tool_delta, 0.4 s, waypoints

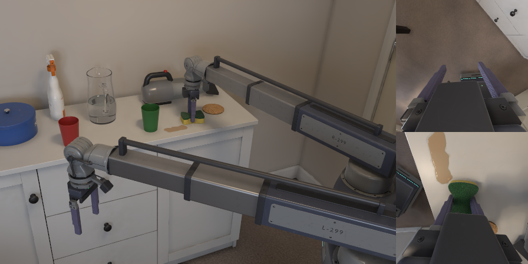R 12 847 1565, 0 100 0, -26 0 96, 40. L -281 846 907, 0 100 0, 34 0 94, 80. Camera 869, 2 51 86, 100 -5 0

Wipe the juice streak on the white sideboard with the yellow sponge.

R500500504500500501497 L500500504
